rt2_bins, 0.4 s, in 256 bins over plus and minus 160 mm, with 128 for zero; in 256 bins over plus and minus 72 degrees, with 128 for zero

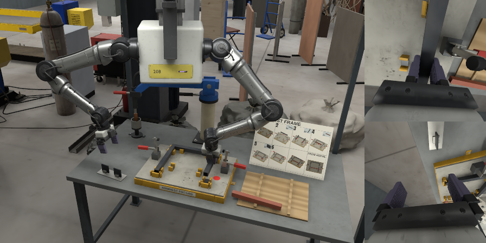R 134 -322 238, 8 19 -98, -92 40 0, 94. L 105 216 137, -25 9 -96, 32 95 0, 25. Base. Camera 1615 62 1157, -89 0 -46, -1 100 0

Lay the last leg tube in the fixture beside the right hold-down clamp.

0 128 128 128 128 128 128 0 128 128 119 128 128 128 254 128 128 128
